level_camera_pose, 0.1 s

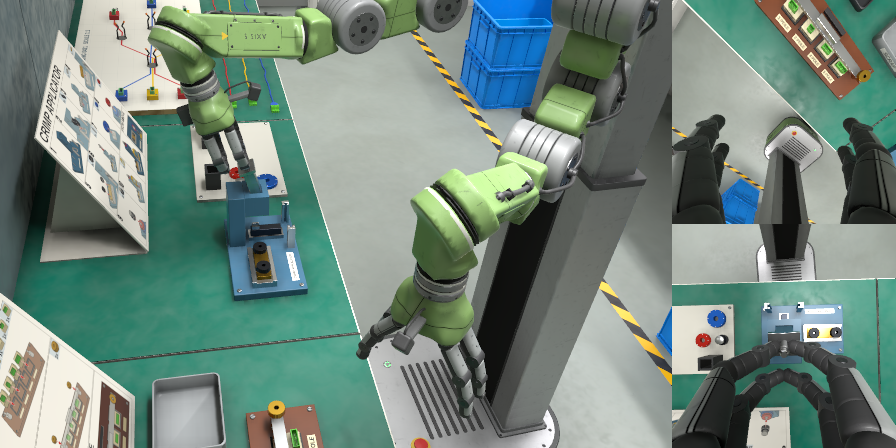R -133 692 1021, 30 95 7, 21 0 -98, 6, tips 18 -10 146, 18 11 147, -18 4 146, -18 -6 145. L 155 684 568, 0 100 0, -82 0 57, 126, tips 18 74 147, 18 -74 147, -18 -74 147, -18 74 147. Base. Camera 1681, 4 62 78, 100 -7 0
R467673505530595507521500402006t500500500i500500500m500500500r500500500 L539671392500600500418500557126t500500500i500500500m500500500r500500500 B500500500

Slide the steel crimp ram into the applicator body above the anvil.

R467672505528596506521500402000t500520489i500471484m500475485r500527484
